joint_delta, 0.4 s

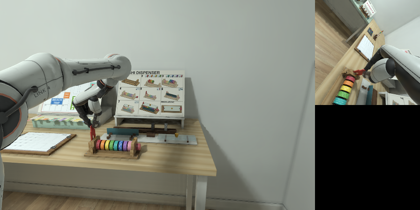R joints 5 8 81 12 101 -135, 598 111 911, 27 8 -96, -3 100 8, 0, tips 22 54 176, 24 74 179, 10 64 89, -15 61 79, -31 60 72. Torso joints 171. Base. Camera -17 -298 1169, 95 18 -25, 18 -98 -1

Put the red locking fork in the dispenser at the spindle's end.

R500494550523457488500t503515495i503484494m500500500r500501500l501500500 B500500500
